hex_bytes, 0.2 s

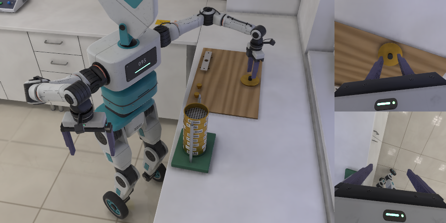R -279 912 791, 0 100 0, -100 0 5, 128. L 444 1197 1596, 0 100 0, 22 0 -98, 52. Base. Camera 1265, -2 68 73, 100 3 0

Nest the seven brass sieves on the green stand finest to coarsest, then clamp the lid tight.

8008008008008008000007F37FF8B0800800800983800800800
